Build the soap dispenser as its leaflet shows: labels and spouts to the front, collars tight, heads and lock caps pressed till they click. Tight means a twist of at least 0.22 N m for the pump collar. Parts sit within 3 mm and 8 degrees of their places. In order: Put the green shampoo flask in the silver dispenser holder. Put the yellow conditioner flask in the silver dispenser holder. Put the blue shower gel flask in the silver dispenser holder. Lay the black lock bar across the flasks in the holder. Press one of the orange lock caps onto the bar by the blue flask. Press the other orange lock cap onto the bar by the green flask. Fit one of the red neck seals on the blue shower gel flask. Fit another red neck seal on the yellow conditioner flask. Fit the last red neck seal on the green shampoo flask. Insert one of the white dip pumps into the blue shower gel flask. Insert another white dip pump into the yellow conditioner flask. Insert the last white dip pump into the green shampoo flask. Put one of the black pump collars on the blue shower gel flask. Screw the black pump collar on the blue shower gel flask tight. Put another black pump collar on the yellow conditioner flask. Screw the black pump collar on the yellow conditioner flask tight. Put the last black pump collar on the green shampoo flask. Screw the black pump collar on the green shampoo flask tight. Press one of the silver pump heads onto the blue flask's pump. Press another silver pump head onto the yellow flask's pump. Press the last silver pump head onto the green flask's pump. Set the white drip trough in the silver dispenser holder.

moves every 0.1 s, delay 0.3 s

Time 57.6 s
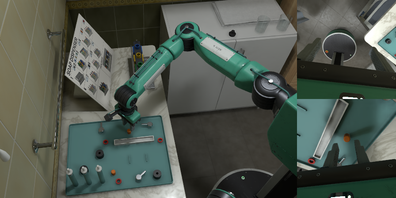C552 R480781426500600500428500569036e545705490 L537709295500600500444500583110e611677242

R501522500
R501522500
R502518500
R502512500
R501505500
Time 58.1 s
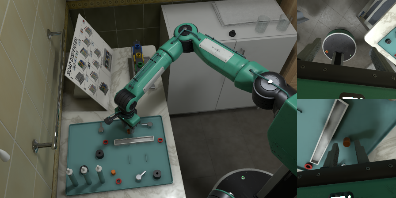C552 R479789426500600500428500569036e544707488 L537709295500600500443500582110e611677242

R501501500
hold
R502499499500500500472
hold
R501498500
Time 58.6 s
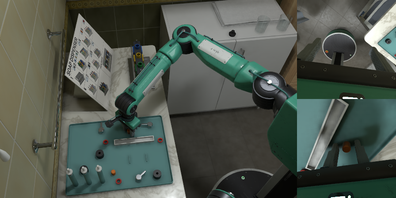C552 R479793426500600500428500569036e543708488 L537709295500600500444500583110e611677242

hold
hold
hold
R501487501
R502475505501502500500
R502466517501504500500
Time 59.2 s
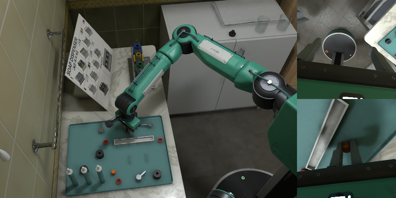C552 R479793426500600500428500569017e543708488 L537709295500600500443500583110e611677242

R503464531500505500500
R504465541500506500500
R505468546500507500500
R504471548500508500500
R504474550500509500500e525495516
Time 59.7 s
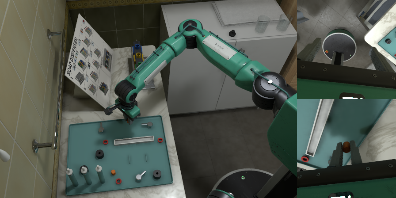C552 R480777438500600500433500574017e552703495 L537709295500600500444500583110e611677242

R504476550501509500500e524497514
R504477551501510500500e523497512
R504478552501510500500e521495510
R505480553500510500500e520496509
R505481552500510500500e519498508
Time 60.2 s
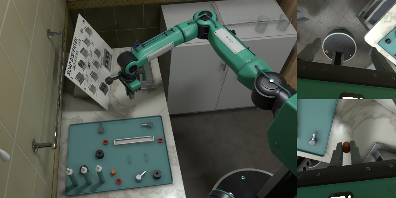C552 R482764464500600500445500584017e566699503 L537708295500600500443500583110e611677242

R504482553500510500500
R504483553501510500500
R505484553501510500500
R505484554501510500500
R505486555501510500500
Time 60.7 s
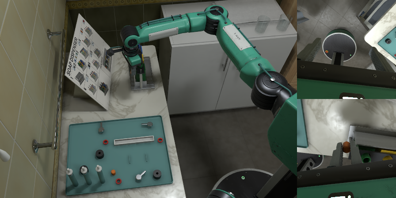C552 R484755491500600499461501592017e576697507 L537709295500600500443500583110e611677242

R505487555501509500500
R504489555501509500500
R504492555501508500500e494503497
R504496555501508501500e490505497
R505502551501507501500
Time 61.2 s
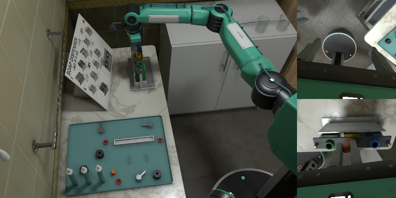C552 R486748520501600500477501597017e578696508 L537709295500600500444500583110e611677242

R504508543501505500500
R503514529501503500500
R501516513501502500500
R501511504
hold
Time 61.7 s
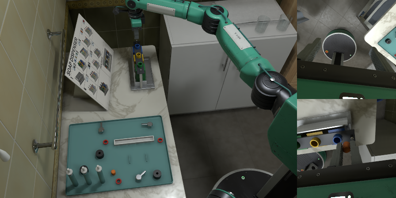C552 R488751544500600500488501599017e573698507 L537709295500600500444500583110e611677242

hold
hold
hold
R501499498
R501500498499501500500
R502502498
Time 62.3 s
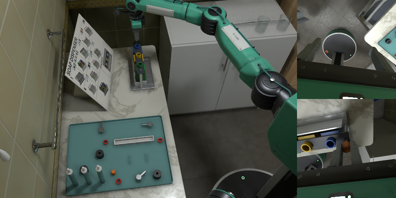C552 R488754545500600500489500599017e573698506 L537709295500600500443500583110e611677242

R502504499
R502504499
R501504500
R501504500
R502505500
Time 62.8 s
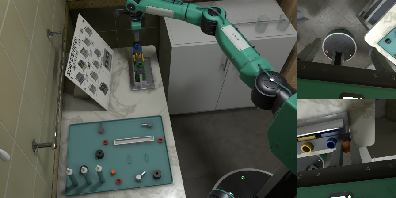C552 R488756544501600499490501599017e573698506 L537709295500600500443500583110e611677242

R502505499
R502507499
R502509499
R502512499
R501500500499500499500
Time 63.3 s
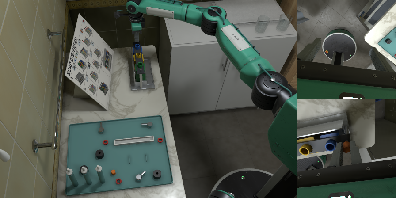C552 R488757545499600500490500600017e573698506 L538709295500600500443500583110e611677242

hold
hold
hold
hold
hold
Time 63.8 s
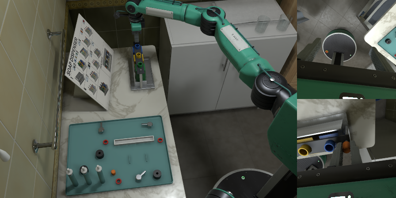C552 R488758545501600499490501600017e572698506 L537709295500600500444500583110e611677242

R502499498
R502500498
R502501498
R501501498
R501501498
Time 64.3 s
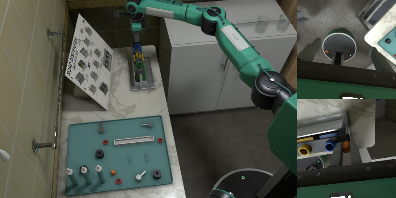C552 R488758545500600500490500600017e573698506 L537709295500600500444500583110e611677242

hold
hold
R501501498
hold
hold
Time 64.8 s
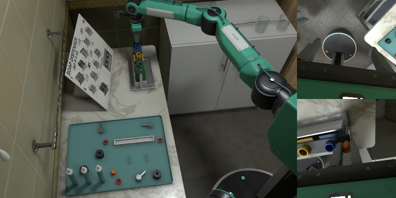C552 R488759545500600500490500600017e573698506 L537709295500600500444500583110e611677242

R502500498
R502501498
hold
hold
R502500498
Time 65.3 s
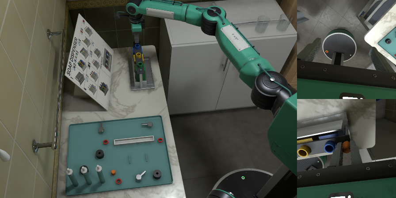C552 R488759545500600500490500600017e573698506 L537709295500600500443500583110e611677242

R502501498
hold
hold
R502500498
R502501498
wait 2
R502501498
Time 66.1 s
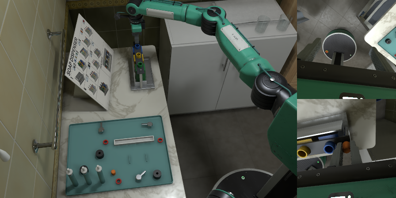C552 R488760545500600500490500600017e573698506 L537709295500600500443500583110e611677242

hold
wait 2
R502501498
hold
R502501498
hold
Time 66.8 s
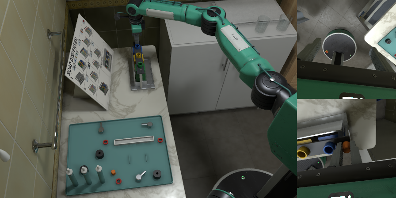C552 R488760545500600500490500600017e573698506 L537709295500600500443500583110e611677242

R502501498
hold
R502501499
R501502499
hold
R501502499
hold
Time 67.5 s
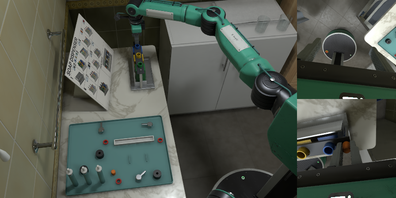C552 R488761545500600500490500600017e572699506 L537709295500600500443500583110e611677242

R501503500
hold
R501504500
R501505500
hold
R501506500
hold
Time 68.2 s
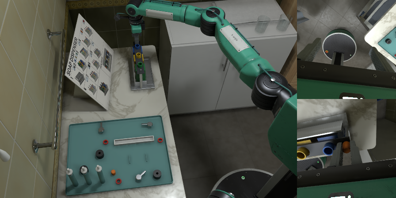C552 R488761545500600500490500600017e572699506 L538709295500600500443500583110e611677242

R501507500
R501507500500500499500
hold
R501505500
R501503501
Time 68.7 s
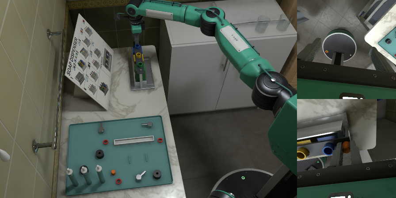C552 R488761545500600500490500600017e571699506 L538709295500600500443500583110e610677242

R502503500
R502502499
hold
hold
R501502499
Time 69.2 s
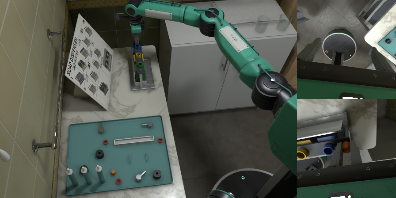C552 R488761545501600499490501600017e571699506 L537709295500600500443500583110e611677242

R501501499
hold
R500502500
R501502501
hold
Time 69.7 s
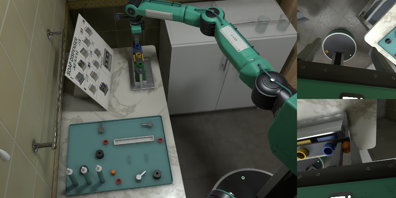C552 R487761545501600500490500600017e571699506 L537709295500600500444500583110e611677242

R502502501
hold
R503502502
R503502501
R504502500
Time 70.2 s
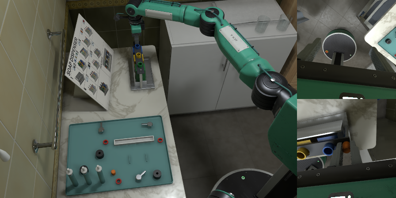C552 R488761545501600499490501600017e571699506 L538709295500600500443500582110e611677242

R505502500
hold
R505501499
R505501498
hold
